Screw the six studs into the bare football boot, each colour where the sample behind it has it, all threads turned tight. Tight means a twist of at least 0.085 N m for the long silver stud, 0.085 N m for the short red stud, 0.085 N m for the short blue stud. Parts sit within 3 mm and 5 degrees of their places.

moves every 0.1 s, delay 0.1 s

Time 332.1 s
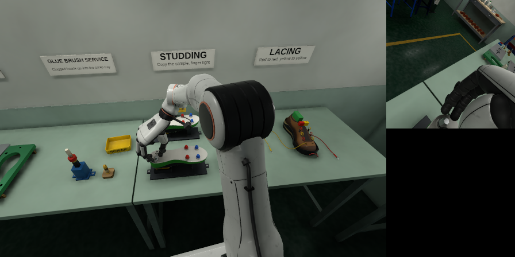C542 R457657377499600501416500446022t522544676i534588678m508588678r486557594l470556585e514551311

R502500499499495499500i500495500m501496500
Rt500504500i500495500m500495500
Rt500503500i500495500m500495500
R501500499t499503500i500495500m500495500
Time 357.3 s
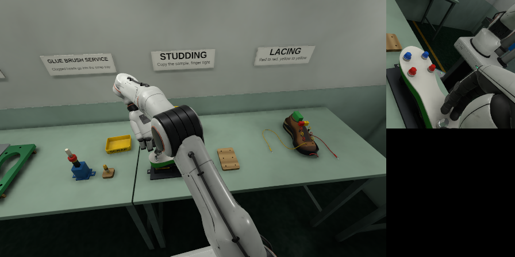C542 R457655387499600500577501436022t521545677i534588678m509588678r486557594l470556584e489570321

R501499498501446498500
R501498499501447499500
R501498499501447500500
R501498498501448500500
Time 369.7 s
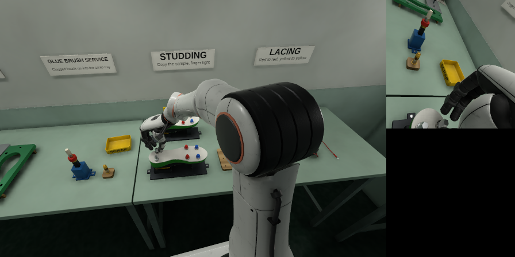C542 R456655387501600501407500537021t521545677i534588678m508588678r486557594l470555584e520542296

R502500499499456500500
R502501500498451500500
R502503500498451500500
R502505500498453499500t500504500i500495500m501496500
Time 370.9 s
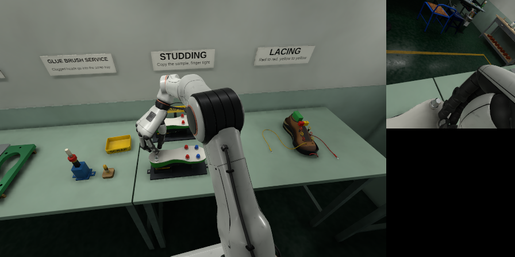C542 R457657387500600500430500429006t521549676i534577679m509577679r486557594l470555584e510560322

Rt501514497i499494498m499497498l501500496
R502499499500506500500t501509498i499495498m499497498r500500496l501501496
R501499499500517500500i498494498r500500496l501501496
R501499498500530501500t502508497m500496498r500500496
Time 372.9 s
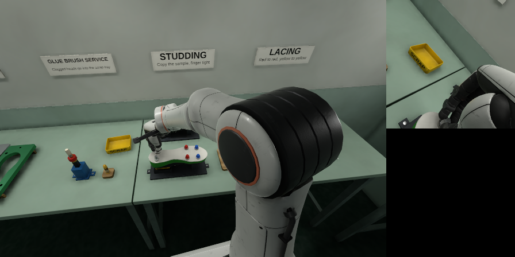C542 R457657387500600500451500587002t520553676i534576678m509577677r486560580l469559572e521539284

R500499500500514499500
R500499499500515499500
R500499500500517500500
R501499500500521500500
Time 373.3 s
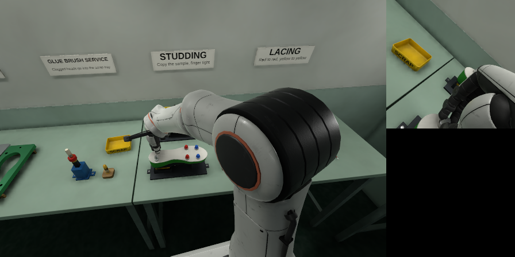C542 R457657387500600499472501596002t520553676i534576678m509577677r486560580l469559572e519539283

R501499500501525499500
R500499500501527499500
R500499500500534499500
R500499500500542499500
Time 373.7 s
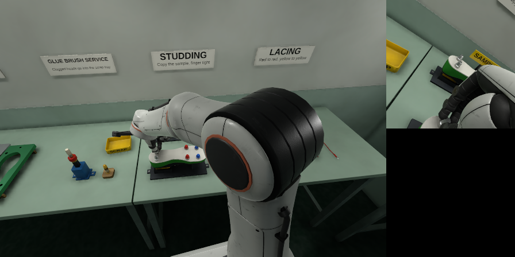C542 R457657387499600500510500599002t520553676i534576678m509577677r486560580l469559572e514540286

R500499501500547498500
R501499501499549499500
R501499500499549499500
R501499499499549499500
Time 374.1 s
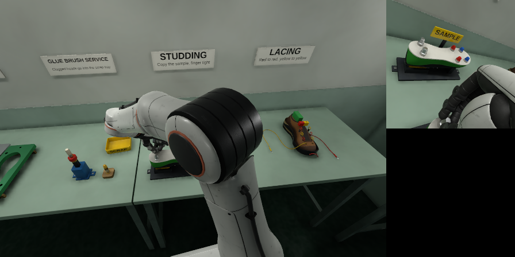C542 R457657387499600501573501569003t520553676i534576678m509577677r486560580l469559572e500548296

R501499499499551499500
R502499500499552499500
R502500500498552500500
R502500500498553501500t504512497r499501499
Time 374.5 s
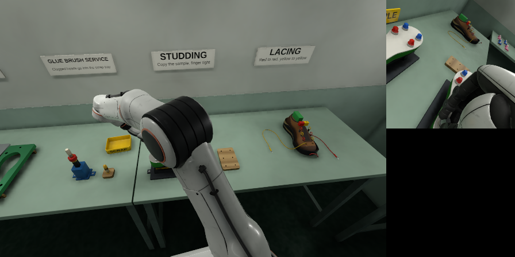C542 R457657387500600501600500499003t520553676i534576678m509577677r486560580l469559572e489562312

R502500499499554501500
R502499499499553500500
R503499499499552501500
R503500500499550502500
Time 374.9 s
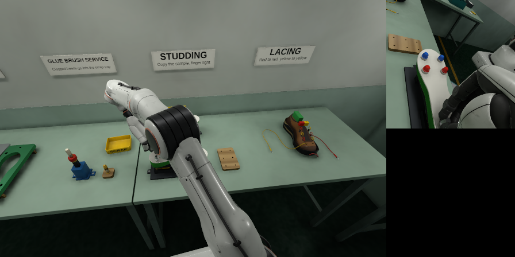C542 R457657387501600501569500427002t520553677i534576678m509577678r485561579l469559572e489575326

R502499499499545502500t503509497i499495498
R502499499499535501500t501503499i500498499m500499499
R502499499499524502500t500499500i500501500m500501500l500500501
R502499499500513502500t500499500i500502500m500502500l500500501
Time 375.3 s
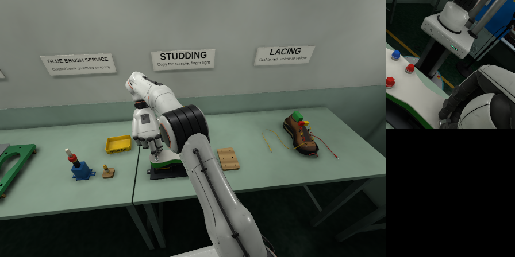C542 R457657387502600500516500401003t520552677i534576678m509578677r485561579l469559572e495576330

Rt500498500i499502500m500502500l501500500
Rt501498500i500503500m500503500l501500500
Rt501495500i500508500m500506500r500499502l501499501
Rt501493500i500512500m500510500l500500504
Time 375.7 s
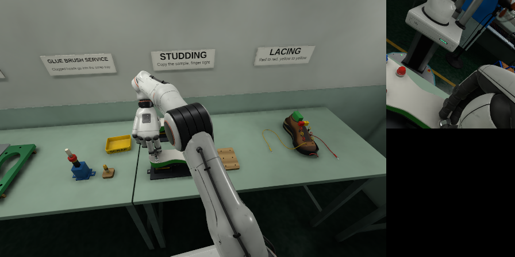C542 R457657387501600500509500400009t520550677i534580678m509581677r485561579l469559573e496575330

Rt501496500i500508500m500507500r501497508l500499505
Ri500503500r500498505l502496506
R501499499500498500500m500500501r501496506l502498507
R501497499500490500500r500498505l501499505
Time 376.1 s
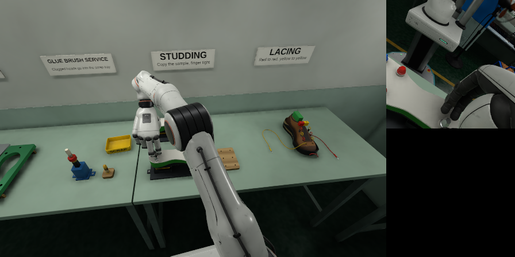C542 R457657387500600500509500400023t521545677i534589678m509589677r486558586l469556579e496575330

R501496499500480500500l500501504
R500496499500469500500r500500503l500500502
R500496499500459500500r500501502
R500497498500454499500r500501502
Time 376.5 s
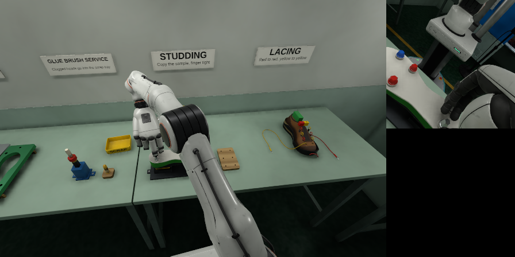C542 R457656387499600500544501410022t521545677i534588678m509588678r486556591l469556584e491575327

R501498498500450499500r500501502
R501499498500447499500
R501498499500446499500
R500498499501447499500
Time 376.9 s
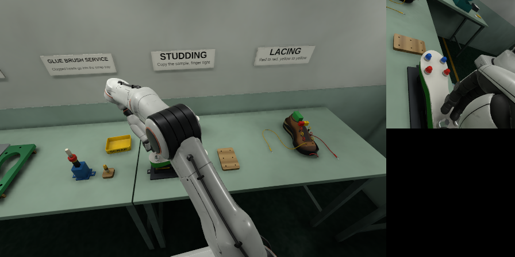C542 R457656387499600499594501465022t521545677i534588678m509588678r486557594l470556584e489564315

R500498498501447499500
R501499498501448499500
R501499498501449500500
R501498498501451500500
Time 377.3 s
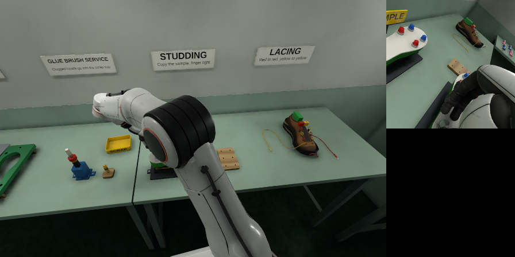C542 R457656388500600499591500542022t521545677i534588678m509588678r486557594l470556584e497550300

R501498498501451501500
R501498497501452501500
R502499497501452501500
R502499498501454501500
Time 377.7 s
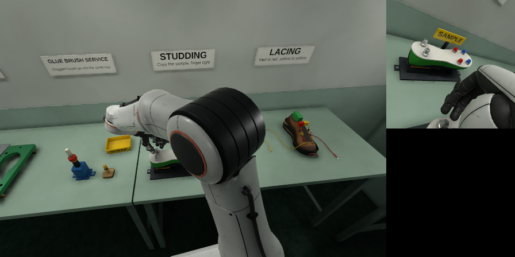C542 R457656387501600499539501592022t521545677i534588678m509588678r486557594l470556584e512541287

R502498499501462502500
R501498499501470502500
R501498499501474501500
R502499499500478501500
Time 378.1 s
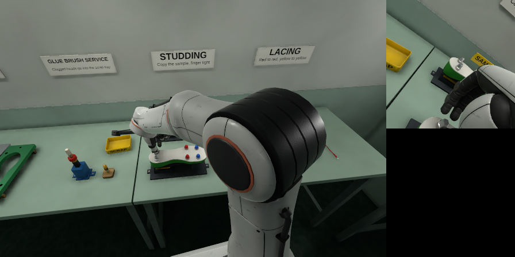C542 R457656387501600499485501599022t521545677i534588678m509588678r486557594l470556584e519539283

R502498500500482501500
R502499500500484501500
R501499499500486501500
R501499500500487501500
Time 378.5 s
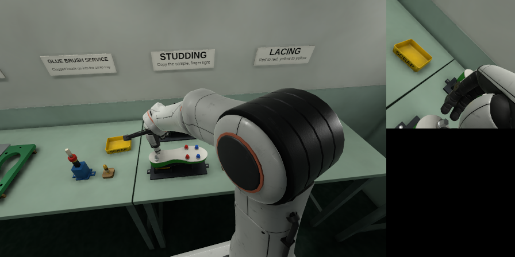C542 R457656387501600500458501591022t521545677i534588678m509588678r486557594l470556584e521539283

R501499500500486501500
R502500500500486501500
R502500499500486501500
R501499499500485501500
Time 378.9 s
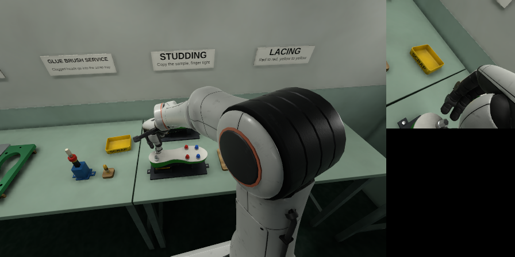C542 R457656387501600500440501580022t521545677i534588678m509588678r486557594l470556584e521539285

R501499500499483501500
R501499500499480500500
R501499500500477501500
R501499500500474501500
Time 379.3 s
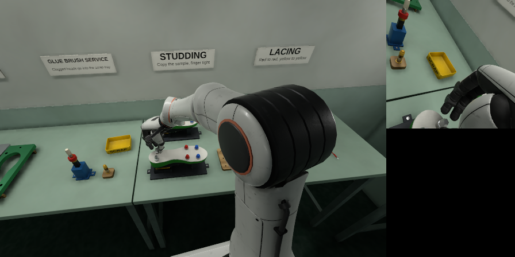C542 R457655387501600500420501560022t521545677i534588678m509588678r486557594l470556584e521540289

R502499500499468501500
R501500500499464500500
R501500500499460500500
R501500499498454500500
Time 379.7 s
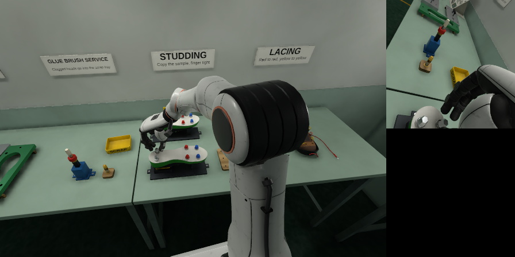C542 R456655387500600501401500515022t521545677i534588678m509588678r486557594l470556584e519545302

R502502500498451500500
R502504500498450499500t500501500i500499500m500498500
R502505499498459499500t500505500i500495500m500494500
R501504499498471499500
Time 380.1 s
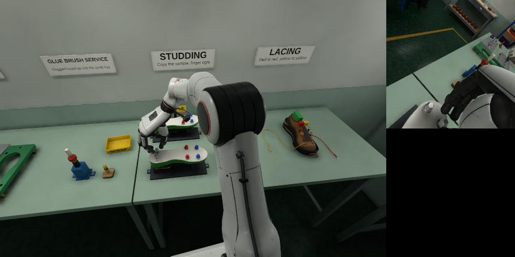C542 R456656387499600502416500446021t521545677i534588678m509587678r486557594l470556584e512556318

R502502499498484499500t500505500i500495500m500494500
R502501499499494499500t500505500i500495500m500494500
Rt500505500i500495500m500494500
R501500499499500499500t500499500i499495500m500494499
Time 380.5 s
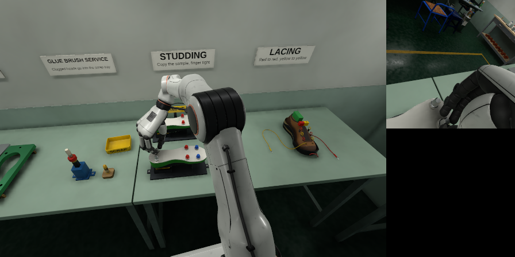C542 R457657387499600500429500430008t521551677i534581678m509579679r486557594l470556584e510560322

Ri499494500m500495499
Ri500494500
R502499499t500507498i500499499m500498499
R502499500501508500500t501513497i499499498m500497498r500501497l501500497
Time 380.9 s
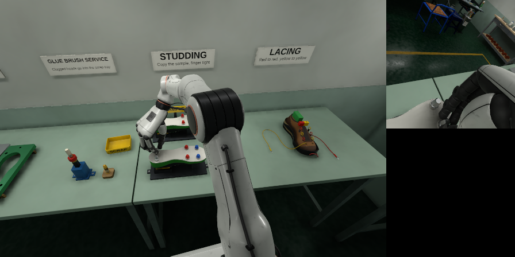C542 R457657387500600499429500430006t521549677i534576679m509576679r486557594l470556584e510560323

R502499500501518500500t501516496i498497498m500495497r500500496l501501496
R502499499500531500500t501513496r500500496
R501499498500543500500i499494498m499493497r500500496l501501496
R501499498501548500500t501511497r500500496
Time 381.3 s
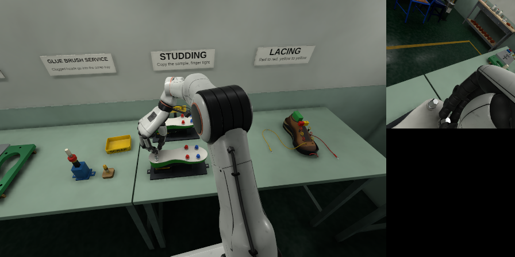C542 R457657387501600499409500458003t522553676i534578678m509577678r486557590l470557580e515552314

R501499498502551501500r499500496l500501497
R501499498502547501500t501512496r499501496l500501497
R501499498502541501500
R501499498502537500500r500501496l500501497
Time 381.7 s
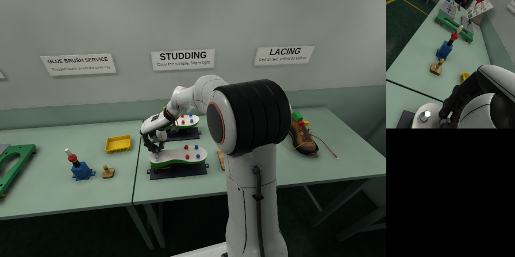C542 R457657387500600498404501527002t521553676i534577678m508575678r486558584l470558576e520543297

R501498498502532500500
R500499498502525500500m500495498r500501497l500501497
R500499499501522500500
R500499499501519499500t501512497i498495498r500502498
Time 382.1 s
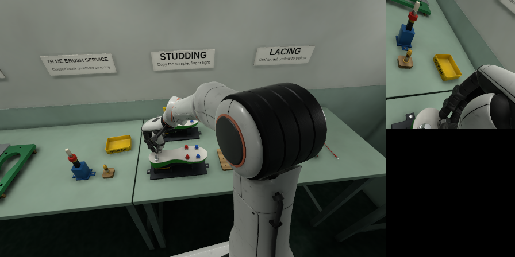C542 R457657387500600499425500566002t521553676i534577678m508575678r486558581l469559573e521540288

R500499499501517499500
R500499499501515500500
R500499499501513500500r499502499
R500499499500513500500
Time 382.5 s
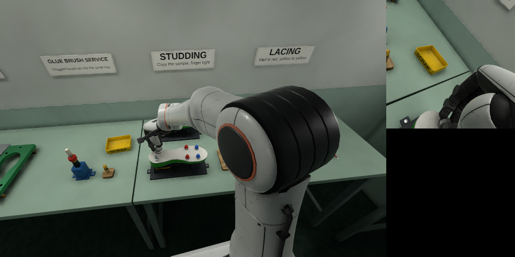C542 R457657387500600499444500583002t521553677i534578678m508576678r486560580l469559572e521539285

R500499500500513500500
R500499500501513499500
R500499499501514499500
R500499499500516500500
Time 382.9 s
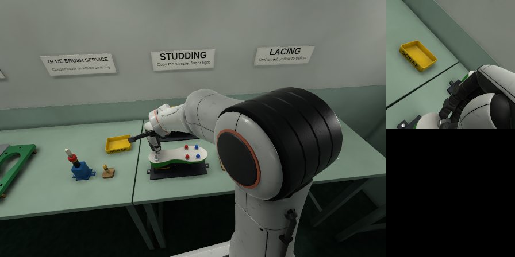C542 R457657387500600500462500592002t521553677i534578678m508576678r485561579l469560572e520539283

R500499500500517500500
R500499500500521499500
R500499500500526499500
R500499500501529499500
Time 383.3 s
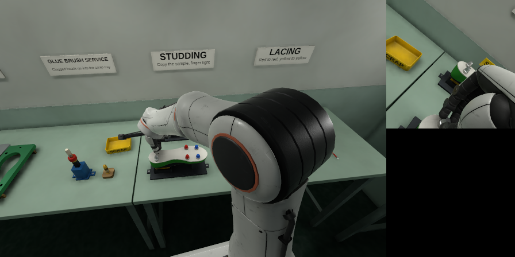C542 R457657387500600499491501600002t521553677i534578678m508576678r485561579l469560572e517540284

R500499500501535499500
R500499501500543499500
R500499501500548499500
R501499501500548499500
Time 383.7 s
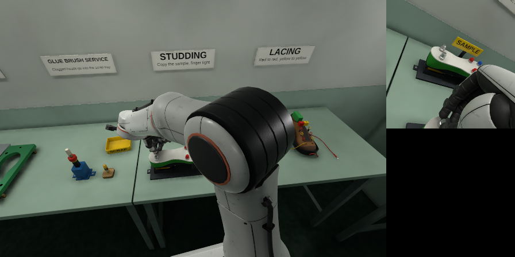C542 R457657387499600500546500589002t521553677i534578678m508576678r485561579l469560572e507544291

R501499500500550499500
R501499500499551499500
R501499500499553499500
R502499501499553500500
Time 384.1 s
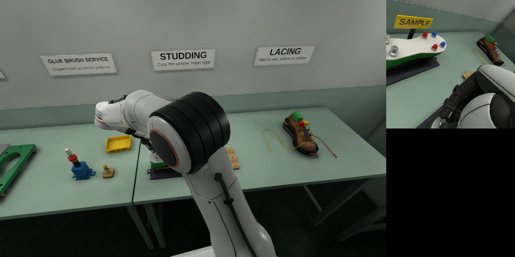C542 R457657387500600501594500533003t521553677i534578678m508576678r485561579l469560572e493555305

R502499500499554500500
R502499500499553500500
R503500500499553500500
R503499500499554500500
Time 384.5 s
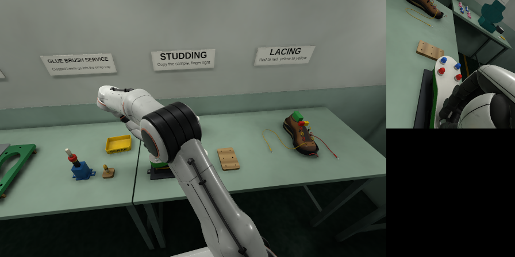C542 R457657387500600501589500454003t521553677i534578678m508576678r485561579l469560572e488570321

R503499500499551501500
R503499500500548501500
R503499500500543501500t501507498i499497499m500497498
R502499500500533501500t500501500i500499500m500499500
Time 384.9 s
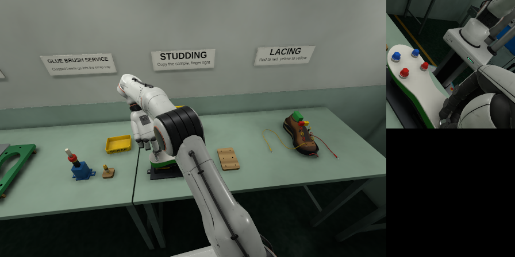C542 R457657387501600500535500406002t521553677i534578678m508575678r485561579l469560572e493576330

R502499499500521501500t500499500i500501500m500501500
R502499499500509501500t500498500i500502500m500502500
Rt500498500i500503500m500502500
R502499499500500501500t500498500i500503500m500503500
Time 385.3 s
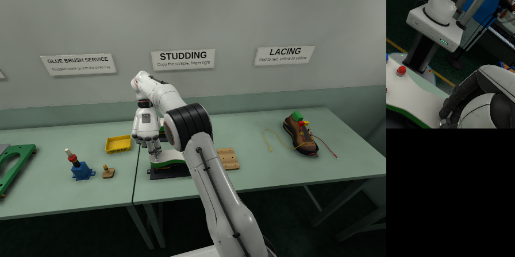C542 R457657387501600500509500400006t521551677i534580678m508577678r485561579l469560572e496575330

Rt501494500i500508500m500511500r500498503l501498503
Rt501494500m500513500r500498505l500498505
Rt501496500m500509500r500497510l501497508
Rm500502500l501498507
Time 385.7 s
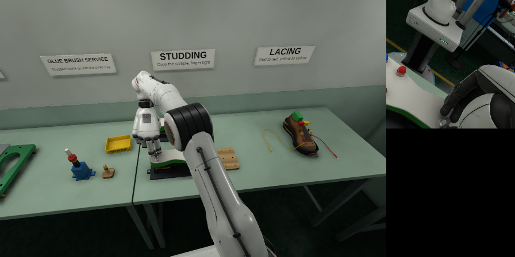C542 R457657387500600500509500400022t521545677i534587678m508589678r486559583l469557576e496575330

R501498499500497500500r500500505l501500504
R501497499500489500500r500500503l501500502
R501495499500478500500m501499500r500500503l500500503
R501494499500467500500t500501500
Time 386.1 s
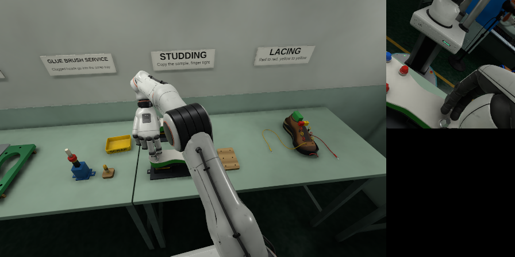C542 R457656387500600500521500402023t522544677i534588678m508589678r486558591l470556582e494575329

R500494499500459500500r500499502
R500496498500453499500r500499502l501500501
R500498498500448499500
R501499498500446499500
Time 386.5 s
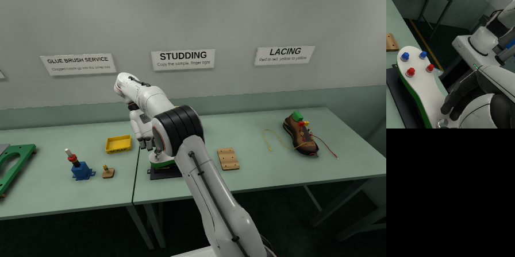C542 R457655387499600500575501434022t522545677i534588678m509588678r486557594l469556584e488571322

R501499499501446499500
R501498499501448499500
R501498498501448499500
R501501498501449499500
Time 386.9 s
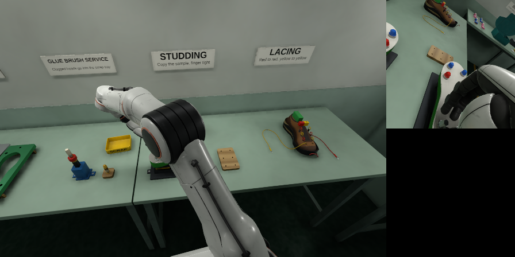C542 R457655387499600499600501508022t522545677i534588678m509588678r486557594l470556584e493556306

R500504498501452500500t500504500i500497500m500497500
R500505498501463500500t500506500i500494500m500495500
R501503498501475501500t500506500m500495500
R501501498501488501500t500506500i500494500m500494500
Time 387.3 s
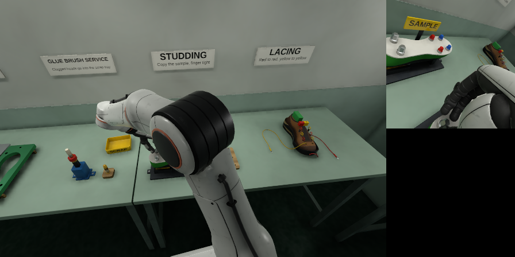C542 R457657387501600499575500566014t522549677i534584678m509585678r486557594l470556584e501547296

Rt500501500i500494500m500495500
R501500499i500494500m500494500
Ri500494499m500499499
Rt500506499i499498499m499498499
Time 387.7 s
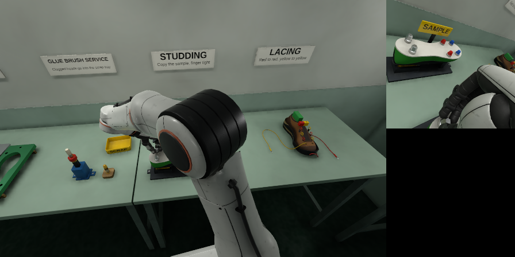C542 R457657387500600500571500570007t522550677i534577679m510580679r486557594l470556584e502547295

Rt500511497i499498499m499497498r500501497l500500498
R501499499500505500500t500511497i499498499m499496498r500500496l501500496
R501499500500514500500r500500496l501501496
R502499500500527500500i499496498r500500496l501501496
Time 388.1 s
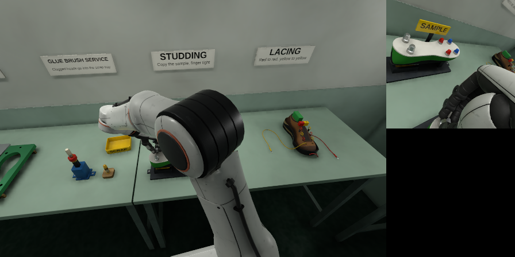C542 R457657387500600500578500563004t521553677i534578678m508579677r486557590l470556581e500548297

R502499500500541500500t501510497i499495498m500496499r500500496l501501496
R502499501500550500500t502511496r500501496
R502499501500552500500t502512496m500496498r500501496l500501497
R503499500499553500500r500501496l500501497
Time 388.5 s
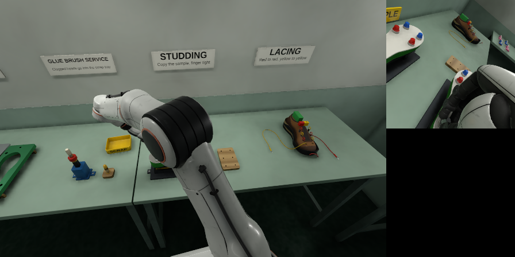C542 R457657387500600501600500499003t521553677i534577678m508578678r486558585l470557577e490560310

R503499500499553500500r500501496l500501497
R503499501499553500500r500501496l500501497
R503500501499552501500
R503500500500551501500t503512497r499502498l500501498
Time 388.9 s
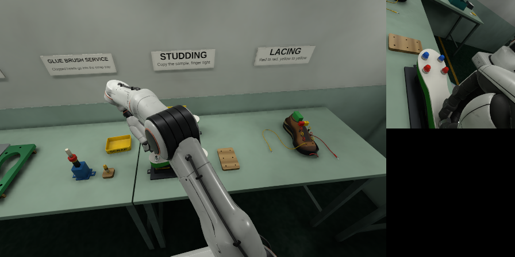C542 R457657387501600500570500429003t521554676i534577678m509578677r486559581l469559573e489574324

R503499500500550501500
R502499499500541501500t502506498i499497499m500498499r500501500
R502499499500530501500t500500499i500499500m500499500r501499501l500499501
R502499499500519502500t500499500i500501500m500501500
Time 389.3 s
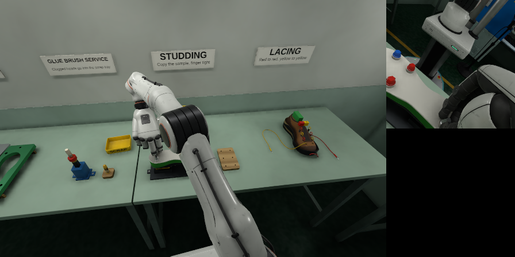C542 R457657387502600500516500401004t521553676i534577678m509579677r486559580l469559572e495576330

Rt500499500i500502500m500502500
Rt500499500i500503500m500503500
R501499500500500501500t500498500i500503500m500503500
Rt501493500i500510500m500508500r499499503l501498503
